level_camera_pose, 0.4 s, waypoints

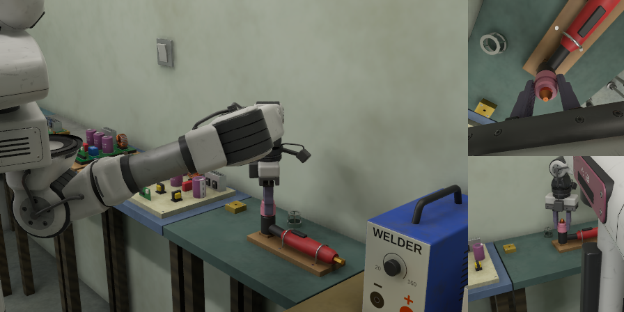R 73 558 1337, 0 100 0, -1 0 -100, 35. Camera 1467, 0 31 95, 100 2 0
R518640584500600500499500400035

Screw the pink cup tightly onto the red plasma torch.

R518640584500600500422500437032
